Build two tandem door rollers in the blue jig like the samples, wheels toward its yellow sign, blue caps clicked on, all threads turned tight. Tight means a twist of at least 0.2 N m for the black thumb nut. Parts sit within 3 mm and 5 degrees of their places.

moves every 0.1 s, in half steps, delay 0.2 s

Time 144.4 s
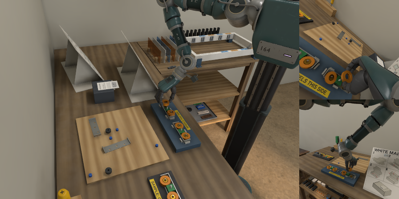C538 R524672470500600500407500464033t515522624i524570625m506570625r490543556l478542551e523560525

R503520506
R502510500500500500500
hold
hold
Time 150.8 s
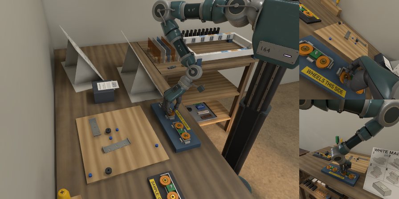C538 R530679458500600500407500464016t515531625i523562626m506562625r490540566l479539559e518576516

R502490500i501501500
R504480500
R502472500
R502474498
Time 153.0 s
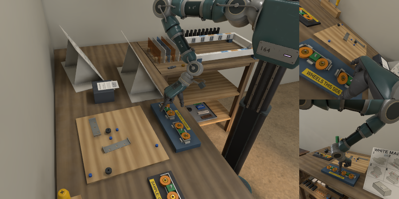C538 R529674457500600500407500464061t515495624i514597626m506544574r490540566l479539559e519571518

R435500482t500510493i500491493
R416500478500498500500t500510487i500490488
R398500473t501510485i501489484
R384502469500498500500t500505491i500496493
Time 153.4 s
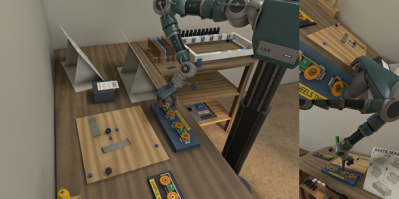C538 R517675454500600500407500464041t515509618i515585619m506544574r490540566l479539559e519569519

R378502467500496500500t501504494i501497494
R375502467t500502499i500500501
R375500467t500500499i500501499
R376500469500498502500t500501500i500500499e479514466
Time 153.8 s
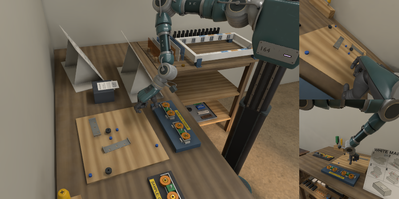C538 R491675448501600500408501462031t516516608i516578610m506544574r490540566l479539559e517569517

R376500469t500503499i500497498m500500499r500500499l500500499
R375500467498496502500t500500499i500500499l501500500
R376504469t499500500i500499500m500500501r499500500l500500501
R384508471500498502500t500499500i500500499m500500501r500500501l500500501
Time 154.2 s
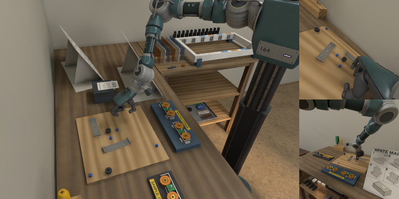C538 R462676440501600500409501460029t516517607i516578609m506544573r490540565l479539559e513572509

R394516474500498502500
R416526478
R437534484500498502500
R465536493
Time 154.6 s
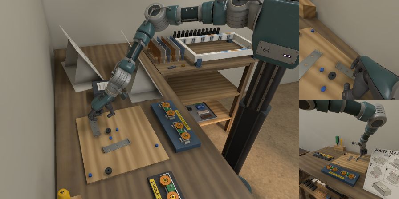C538 R443679436501600499409500458029t516516607i516577608m506544574r490540566l479539560e508578495

R484530499
R498518500
hold
R506500501
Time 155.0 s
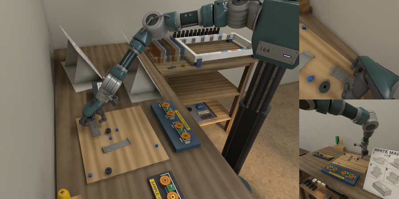C538 R437685434500600499409500458029t516516607i516577608m506544574r490540566l479539560e507583487

hold
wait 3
R510498501
hold
hold
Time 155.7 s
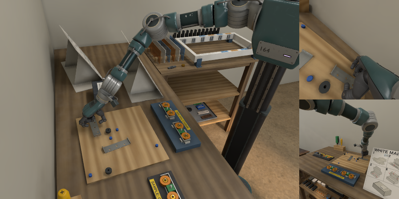C538 R437686434500600500409500458029t516516607i516577608m506544574r490540566l479539560e507583487

hold
R506508499500498500500
R506520499e498510478
R506526501
